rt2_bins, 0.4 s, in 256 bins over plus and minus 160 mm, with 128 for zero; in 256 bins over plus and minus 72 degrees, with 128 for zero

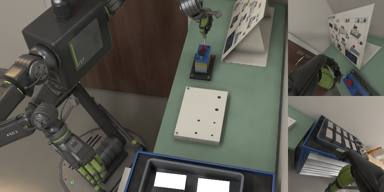R 401 -374 203, 0 0 -100, 100 0 0, 96, tips 15 -12 123, 21 106 124, 4 106 125, -13 107 122, -28 104 102. L 386 388 179, 0 0 -100, 11 -99 0, 18, tips 15 -32 124, 24 -64 125, 6 -65 125, -10 -43 56, -22 -42 51. Base. Camera 1031 -796 1302, -44 51 -74, 82 57 -10

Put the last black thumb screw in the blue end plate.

0 128 128 128 128 128 128 0 128 128 128 128 128 128 128 128 128 128 128 128 128 128 128 128 127 126 128 128 128 247 128 128 128 128 128 128 128 128 128 128 128 128 128 128 128 128 128 128
